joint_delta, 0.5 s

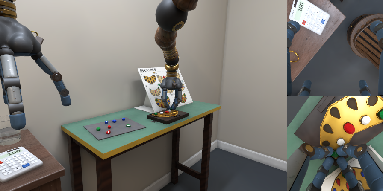R joints -4 56 87 54 -60 -72 -59, 715 -551 45, 0 -1 -100, 100 9 0, 18, tips 0 -19 178, 19 0 178, 0 19 178, -19 0 178. L joints 72 50 -105 130 49 -105 148, 469 219 223, 0 0 -100, 0 -100 0, 195, tips 0 110 179, 110 0 179, 0 -110 179, -110 0 179. Torso joints 527. Camera -4 240 323, 76 -62 -20, -63 -78 0

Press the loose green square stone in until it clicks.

R495502499511501493496504t500498501i502500501m500502501r498500501
